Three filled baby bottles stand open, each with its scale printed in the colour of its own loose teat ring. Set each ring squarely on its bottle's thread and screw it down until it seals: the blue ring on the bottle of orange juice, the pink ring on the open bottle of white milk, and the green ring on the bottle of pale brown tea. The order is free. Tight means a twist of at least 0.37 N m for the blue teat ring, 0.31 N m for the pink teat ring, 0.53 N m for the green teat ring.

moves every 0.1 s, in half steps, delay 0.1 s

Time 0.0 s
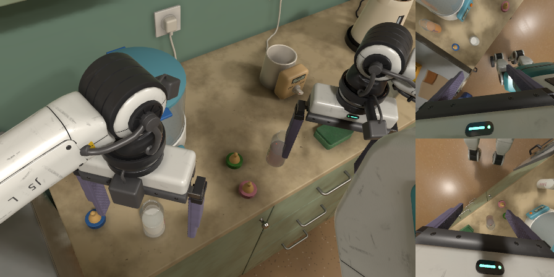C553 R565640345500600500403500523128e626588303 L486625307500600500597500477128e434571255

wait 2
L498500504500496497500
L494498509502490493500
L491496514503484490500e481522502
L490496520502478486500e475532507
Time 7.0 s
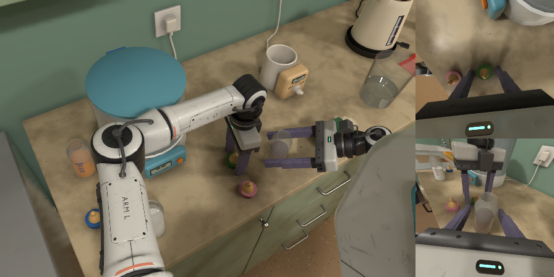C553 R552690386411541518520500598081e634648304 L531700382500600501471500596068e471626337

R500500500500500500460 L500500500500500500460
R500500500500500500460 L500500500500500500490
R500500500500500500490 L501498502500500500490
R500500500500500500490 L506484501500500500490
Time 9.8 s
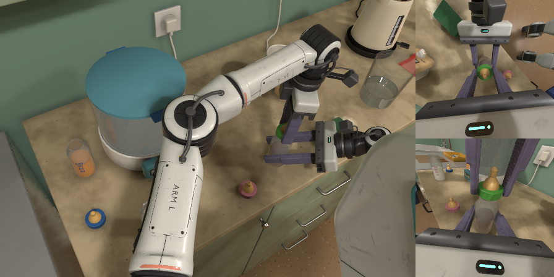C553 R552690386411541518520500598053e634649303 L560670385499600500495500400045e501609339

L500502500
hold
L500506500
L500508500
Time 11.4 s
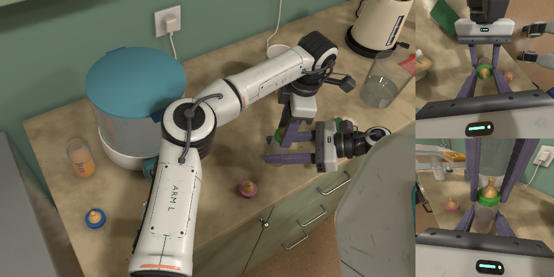C553 R552690386411541518520500598053e633649304 L560673385500600500494500400045e501611339

hold
hold
hold
hold
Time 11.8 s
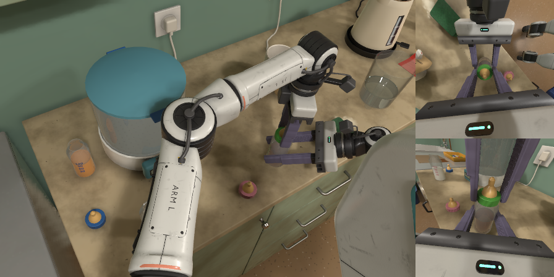C553 R552690386411541518520500598053e634649303 L560673385500600500494500400045e501611339

hold
L500502500500510500500
L500502500500536500500
L500504500500562500500
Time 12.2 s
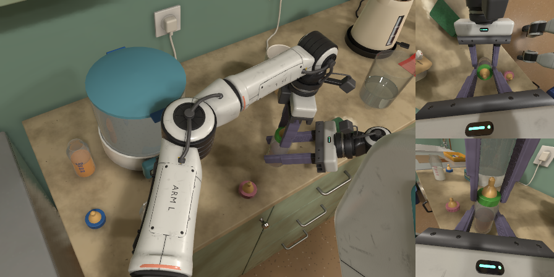C553 R552690386411541518520500598053e634649303 L560673385500600500492500400045e501611339

L500504500500580500500
L500504500500588500500
L500504500500592500500
L500506500500594500500
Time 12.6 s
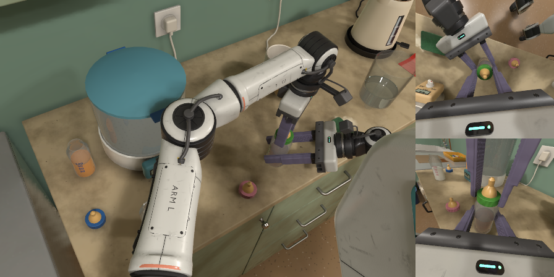C553 R552690386411541518520500598053e634649303 L560673385500600500440500420045e500612339

L500504500500594500500
L500504500499594498500
L500504500499594498500
L500504500500594500500
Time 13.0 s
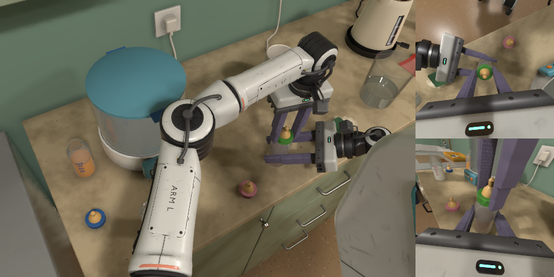C553 R552690386411541518520500598053e634648303 L560674385500600500402500479045e500612339

L500504500500594500500
L500504500499594498500
L500504500497594500500
L500504500498594501500
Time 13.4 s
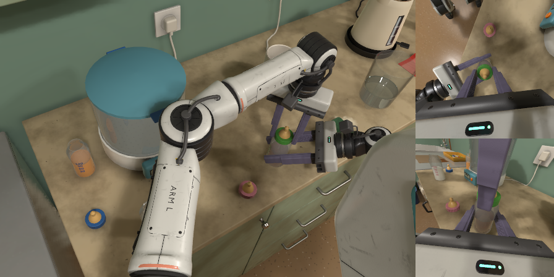C553 R552690386411541518520500598053e634648303 L560674385500600500412500548045e500613339

L500506500500594500500
L500504500499594498500
L500504500497594500500
L500504500498594501500
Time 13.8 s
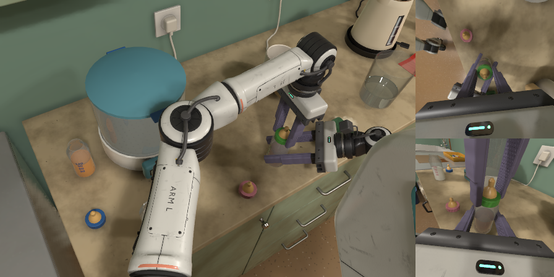C553 R552690386411541518520500598053e634649303 L559674385500600500465500594045e500613339

L502506499500594500500
L500504500498594501500
L500504500498594501500
L500506500498594501500
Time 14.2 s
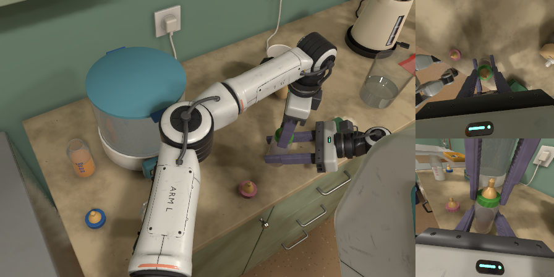C553 R552690386410541518520500598053e634649303 L560674385500600500535500594045e500613339

L499506498498592501500
L499504498498588501500
L499504498498576501500
L499506498498562501500
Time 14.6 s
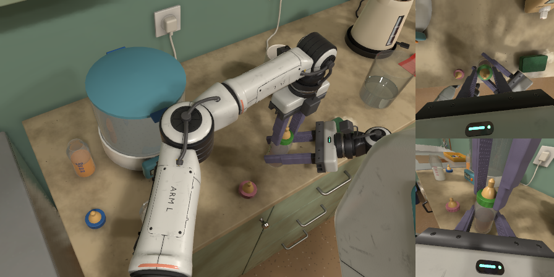C553 R552690386410541518520500598053e634649303 L560674385500600500587500550045e500614339

L499506498498550501500
L499504498498542501500
L499504498500536503500
L500506497500536503500
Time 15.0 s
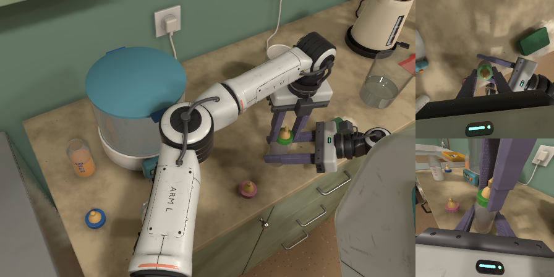C553 R552690386411541520522500598053e635649303 L560674385500600500599500514045e500614339

R500500500500500500500 L500500500500498500500
hold
hold
hold
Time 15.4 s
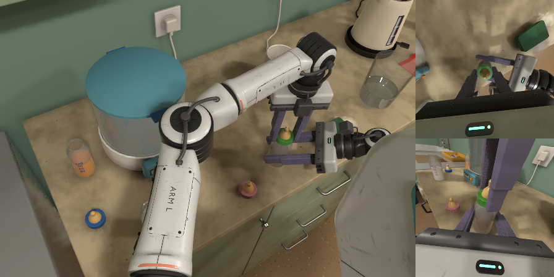C553 R552690386411541519521500598053e634649303 L560674385500600500600500508045e500614339

hold
L500500503500504500500
L498500501500510500500
L500500500501514502500
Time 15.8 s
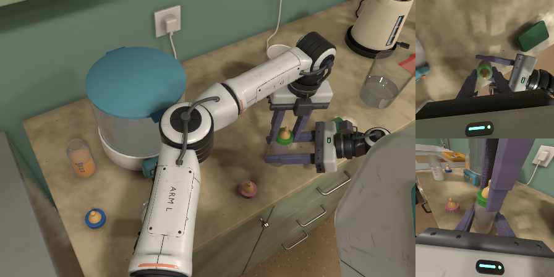C553 R552690387411541520521500598052e634649303 L560674385500600499600500507045e500614339

L502500499501520502500
L500500497500524500500
R500500500500500500500 L500500500500496500500
hold
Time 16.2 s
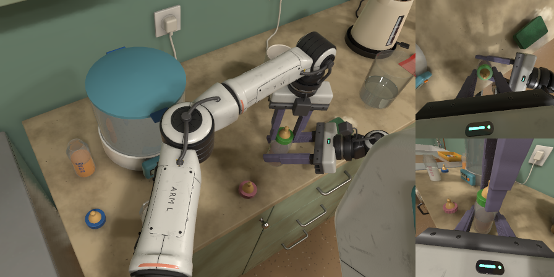C553 R552690387412541523525500597053e636649302 L560674385500600500600500498045e500614339

hold
hold
hold
R501500502500502500528 L498500501500498500523
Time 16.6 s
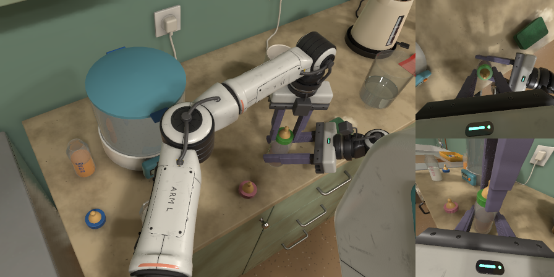C553 R552690387411541522524500597052e636649302 L560674385500600500600500502045e500614339

hold
hold
L500500500
hold
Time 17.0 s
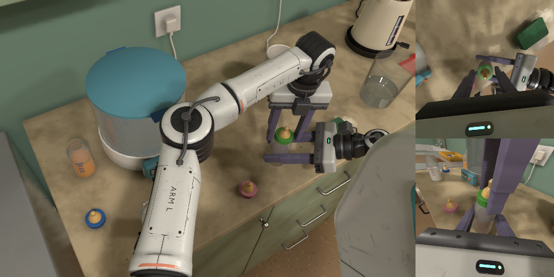C553 R552690387411541522524500597055e636649302 L559674385500600500600500502068e500614339

hold
R502500499 L500498500
R515494496 L500484500
R532486493 L502468499
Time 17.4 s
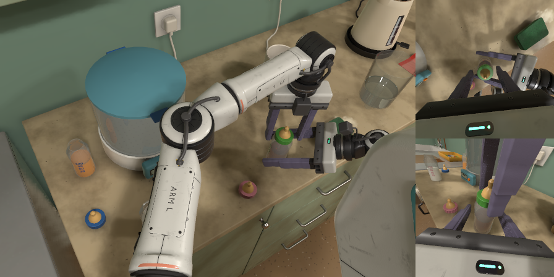C553 R552690387411541522524500597080e636649302 L559674385500600500600500503068e500614339

R549476488 L500448497500498500500
R559470485 L497430492500494500500
R565470483 L489416476500478500500
R563472484 L479416456500460500500
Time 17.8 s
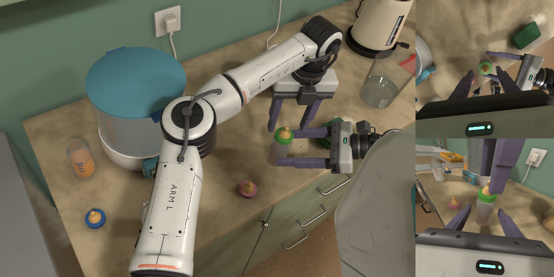C553 R562685385412541523525500597080e645647299 L559663385500600500600500505068e501609339

R549476488 L466438443500434500500
R530484493 L457466437498414501500e430462491
R513494497 L454488440498404501500
L453504442497402500500
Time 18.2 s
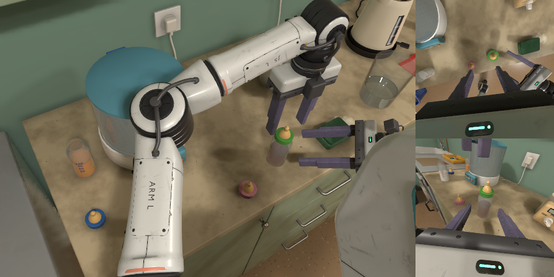C553 R573680382412541523525500597080e653645295 L553649373500600501587499549068e489600337

L454528447497404500500
L456554456498410501500
R500500500 L468586471498432501500
L481606489497458500500
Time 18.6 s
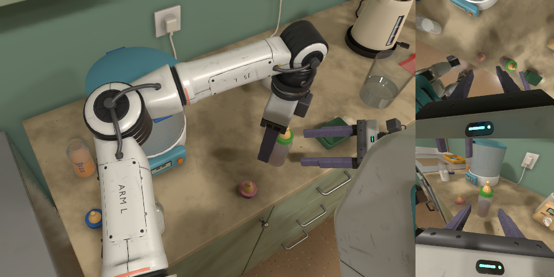C553 R573680382411541522524500597080e653645295 L543655362500600501533499594068e474601335

L487608500497474500500
L488596501500482500500
L493572500500488500500
L496548501500492500500
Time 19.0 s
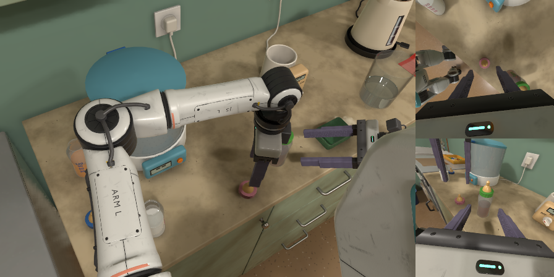C553 R573680382411541522524500597080e653645295 L539677361500600500509500600068e468611336

L498524501
L500510500500498500500
hold
hold
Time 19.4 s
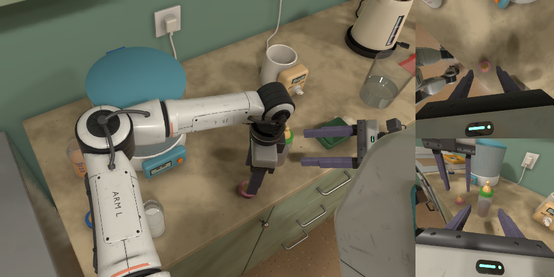C553 R573680382411541522524500597080e653645295 L539684361499600500505500600068e468614336

hold
L500520500
L500544500500502497500
L500560500
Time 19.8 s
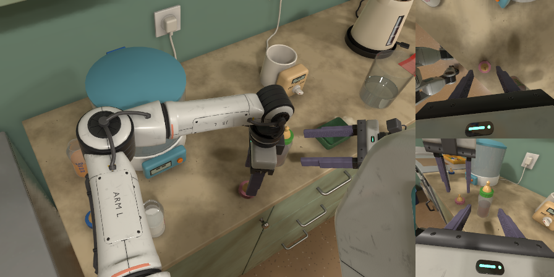C553 R573680382411541522524500597080e653645295 L539687361500600500505500600068e468615336

L500560500
L502548499
L500530500500500500460
L500514500500500500460
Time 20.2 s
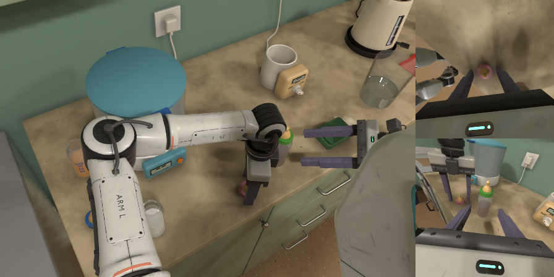C553 R573680382411541522524500597080e653645295 L539699361500600500505500600068e468621336

L500504500500502500460
L500500500500500500460
L500498500500500500490
L500498500502500499490
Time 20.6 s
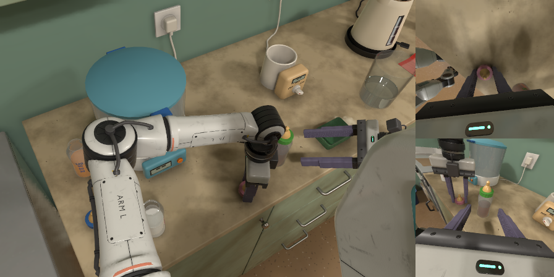C553 R573680382411541522524500597080e653645295 L539700361500600500506500600045e468622336

R502498499 L500496500502500499490
R505480494 L500484500
R510456487 L497466500498496501500
R516430478501498502500 L495440496498482501500
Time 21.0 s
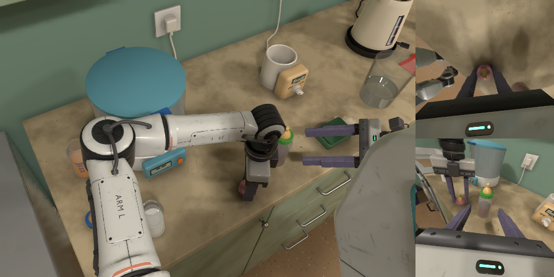C553 R574677381411541522525500597080e654644294 L539697361501600500505500600045e468621336

R520412470500496503500 L492418496500464500500
R515400463501496504500 L491400494500444500500
R499402456501494504500e534458479 L485394494498426501500
R463430445500492507500e523470485 L470410487498412501500
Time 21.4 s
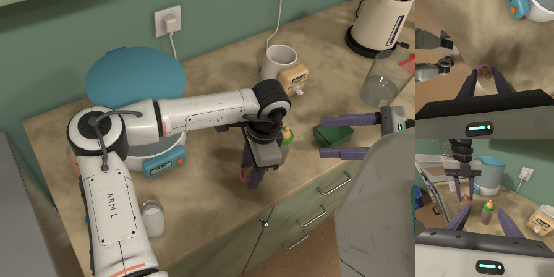C553 R577657374410539521523500597080e662637290 L537678360501600500472500596045e465614335

R427460437500492510500e511496489 L454436480498404501500
R406482436500492510500 L441462472500402500500
R401494440502492509500 L433482468498402501500e439482463
R400498438502492509500 L426496466498400501500e436492459
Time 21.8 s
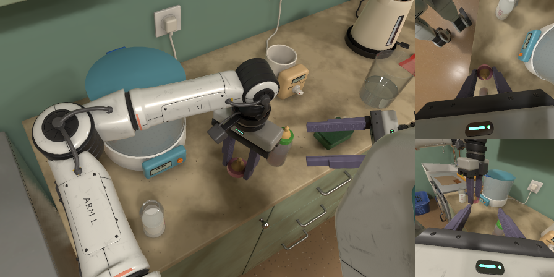C553 R561649361407533516517501599080e665634287 L526666355501600501415500553045e457606330

R400498438500492510500 L423500466498400501500e432504454
R401498440500492510500 L423502466498402501500e434506450
R401500440503494510500 L423504466498402501500
R402514444502494509500 L425504464498400501500
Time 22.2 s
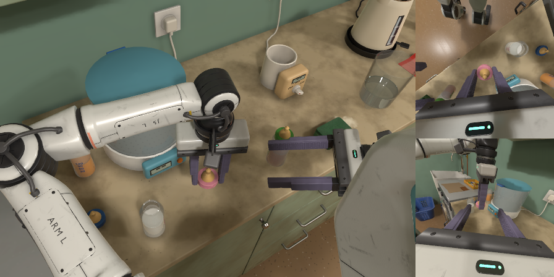C553 R539649347404526511511501599080e661637291 L509666347500600501402501480045e442606320

R405532452500494507500 L424504463498400501500
R413556466500496507500 L423504466498402501500
R423576476 L424504467498404501500
R428586482501498504500 L434506470500412503500
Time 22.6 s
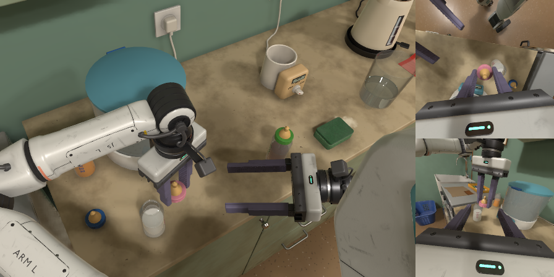C553 R518658338402521507508501600080e652644296 L492667339500600500442500418045e428611305

R431586485 L445510474500428503500
R437582487 L465512484498452501500
R446572489501500502500 L483512491498474501500
R458554492 L492510496498488501500
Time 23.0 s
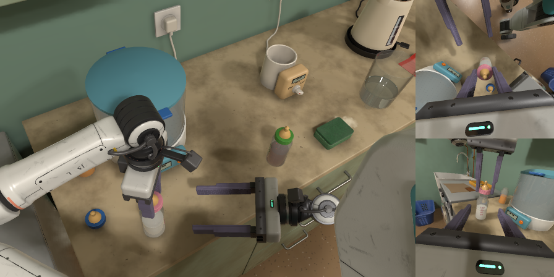C553 R503676334402519506507500600080e638658297 L482669335500600500486500401045e421616294

R474536495 L497504500500496500500
R486520498500500500500
hold
R500500500
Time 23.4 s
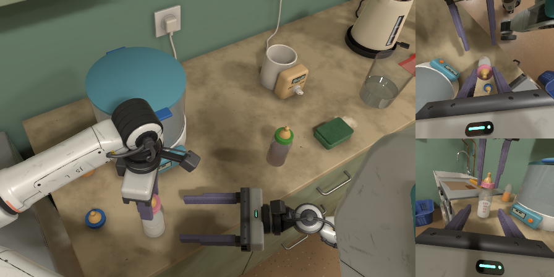C553 R498684333402518506506500600080e631666295 L481670334500600500489500401045e421617293

R500500500
hold
hold
R483502501
R463506501
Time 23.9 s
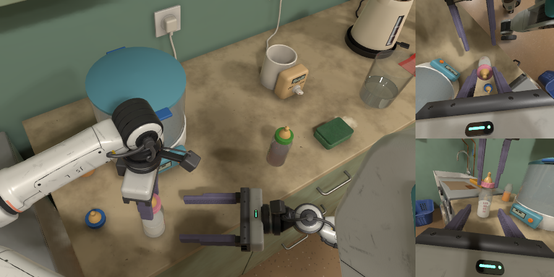C553 R497684333402518506506500600080e630666295 L481669334499600500489500401045e421617293

R447510503
R438510505
R440510503
R446510501500500500500
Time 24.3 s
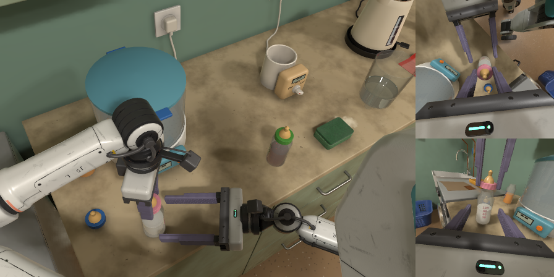C553 R486686334402518506506500600080e621667297 L481670334499600500489500401045e421616293

R451510502
R455508504
R467506503
R478504501
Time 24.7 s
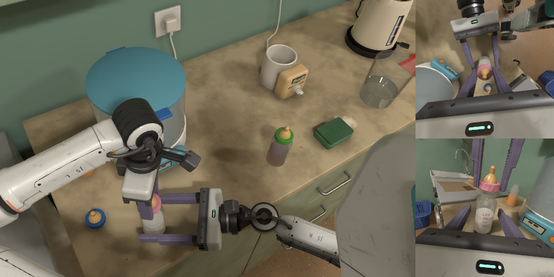C553 R475688334402518505506500600080e609668297 L481670334499600500489500401045e421616293

R490502503
hold
hold
R502500499500500500460
R502500499500500500460
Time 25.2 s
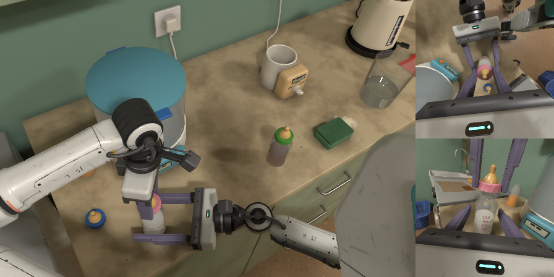C553 R473688335402518506506500600080e606668297 L481670334500600500489500401045e421617293

R500500500500500500460
hold
R500500500500500500460
R500500500500500500460
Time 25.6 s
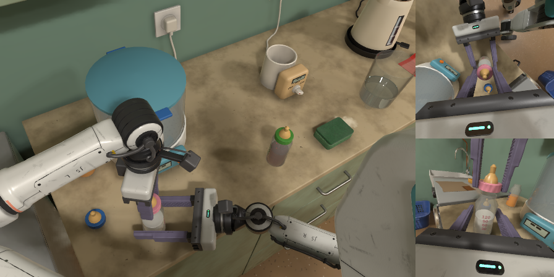C553 R473688335402518506506500600056e606668297 L481670334500600500489500401045e421617293

R500500500500500500490
R500500500500500500490
R500500500500500500490
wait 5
L502504499
L502508499
L503510500
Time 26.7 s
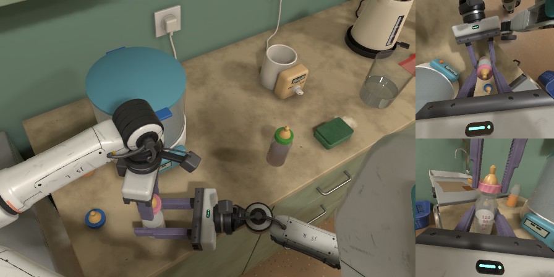C553 R473688335402518506506500600053e606668297 L481670334499600500489500401045e421617293

L503510500
L500508500
L500510500
L500510500
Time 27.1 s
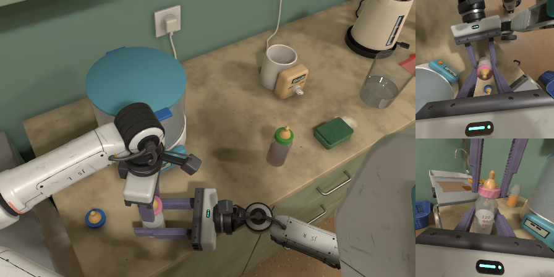C553 R473688335402518506506500600053e606668297 L482672334500600500489500401045e421617293

L500508500
L500508500
L500506500
L500500500
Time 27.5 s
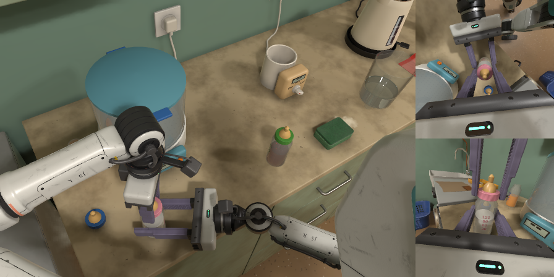C553 R473688335402518506506500600053e606668297 L482674334499600500489500401045e421617292

hold
hold
hold
hold
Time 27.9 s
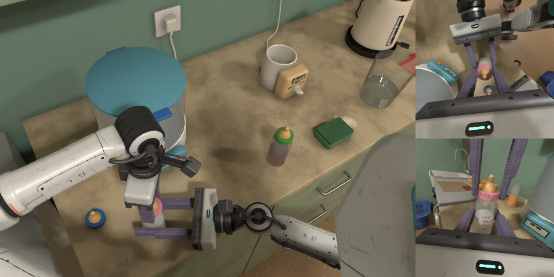C553 R473688335402518506506500600053e606668297 L482674334500600500489500401045e421617292

hold
L500500500500510500500
L500502500500536500500
L500504500497560500500
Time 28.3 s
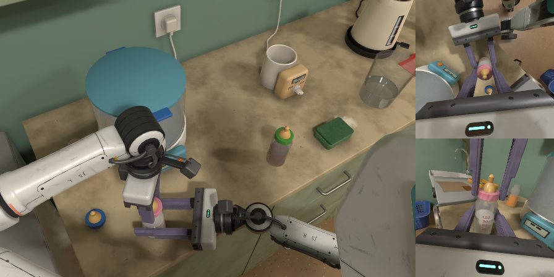C553 R473688335402518506506500600053e606668297 L482674334499600500477500403045e420617292

L500506500497580500500
L500506500500590500500
L500506500500594500500
L500504500498594501500
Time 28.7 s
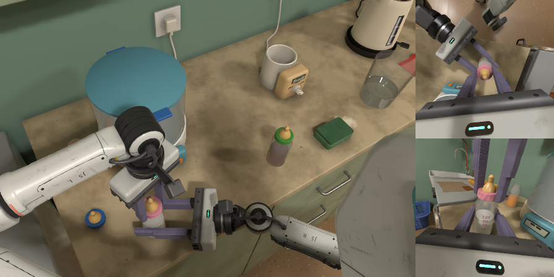C553 R473688335402518506506500600053e606668297 L482674334500600500429500429045e421618292

L500504500498594501500
L500504500498594501500
L500504500500594500500
L500502500500594500500
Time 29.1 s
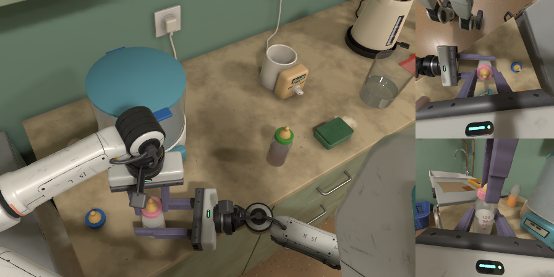C553 R473688335402517506506500600053e606669296 L482674334499600500400499493045e421618293

L500502500498594501500
L500504500498594501500
L500504500500594500500
L500504500500594500500
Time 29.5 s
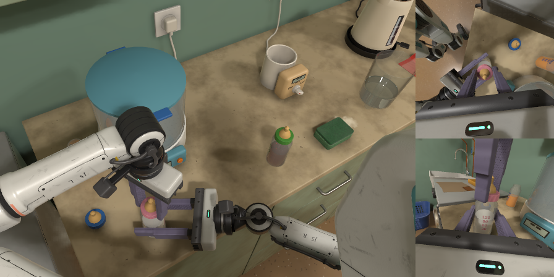C553 R473688335402517506506500600053e606669296 L482674334499600500420499560045e421618293

L500504500500594500500
L501502502500594500500
L501504502500594500500
L501504502500594500500
